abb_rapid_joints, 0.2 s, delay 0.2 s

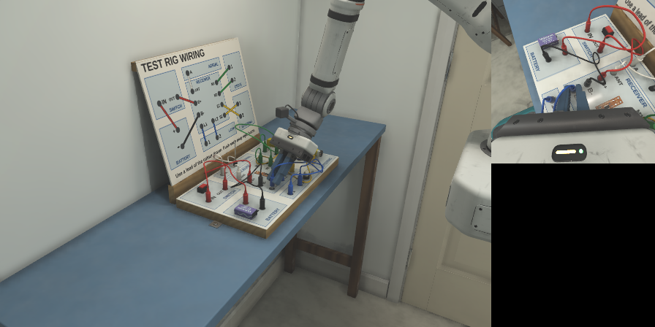R joints 5 52 116 -91 -37 20, 561 90 873, 21 59 -78, 94 -34 1, 10. Torso joints 613. Base. Camera 138 908 1346, 48 -77 -43, -85 -53 0
MoveAbsJ [5.1,51.8,115.7,-91.0,-37.1,19.6], vmax, fine, tool0;
g_MoveTo 10.5;
Set_torso [612.7];
Set_base [0.0,0.0,0.0];

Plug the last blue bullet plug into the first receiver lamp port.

MoveAbsJ [4.9,53.6,114.8,-90.2,-36.8,18.5], vmax, fine, tool0;
g_MoveTo 0.1;
Set_base [-0.1,0.0,0.0];
